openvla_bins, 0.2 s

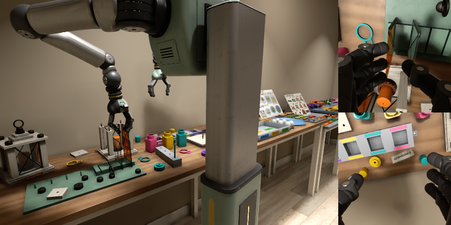R -58 -118 1179, 2 98 18, -90 10 -42, 84, tips 0 -51 145, 23 49 147, 0 51 147, -23 49 147. L -218 79 884, 13 96 26, -82 25 -52, 18, tips 0 19 145, 23 -16 147, 0 -17 147, -23 -17 146. Base. Camera 426, -2 -98 -18

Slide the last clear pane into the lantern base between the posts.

128 128 128 128 128 128 171 128 128 128 128 128 128 128 128 128 128 128 128 115 143 127 128 128 128 35 128 128 128 128 128 128 128 128 128 128 128 128 128 128 128
